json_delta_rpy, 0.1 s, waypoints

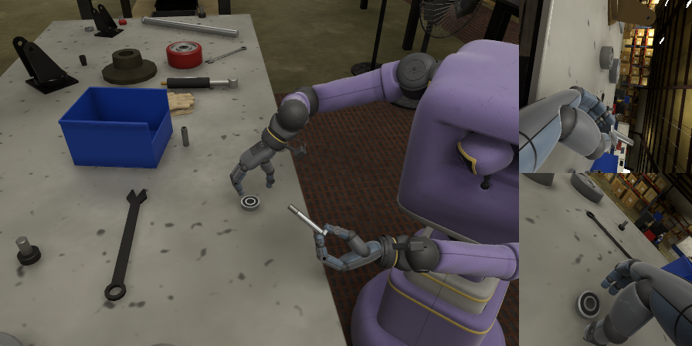R 532 -444 979, -1 0 -100, 80 -60 -1, 58, tips 17 3 105, 26 77 107, 7 77 107. L 613 -197 1035, 17 -83 53, -81 19 55, 10, tips 17 -28 105, 26 -54 106, 7 -54 106. Camera 1118 49 1612, -61 -50 -61, -63 78 0

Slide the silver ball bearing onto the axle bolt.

{"right": {"position": {"x": 7.6, "y": -1.4, "z": 0.2}, "rotation": {"roll": 0.0, "pitch": -0.2, "yaw": 0.0}, "thumb": {"thumb_x": 0.3, "thumb_y": -0.4, "thumb_z": -0.1}, "index": {"index_x": 0.0, "index_y": 0.2, "index_z": 0.0}, "middle": {"middle_x": 0.0, "middle_y": 0.2, "middle_z": 0.0}}, "left": {"position": {"x": -0.6, "y": -0.1, "z": 0.8}, "rotation": {"roll": -0.2, "pitch": -0.2, "yaw": 0.0}, "grip": 0.00, "thumb": {"thumb_x": 2.9, "thumb_y": -26.7, "thumb_z": -12.4}, "index": {"index_x": 0.0, "index_y": 20.0, "index_z": -10.0}, "middle": {"middle_x": 0.0, "middle_y": 11.0, "middle_z": -5.0}}}
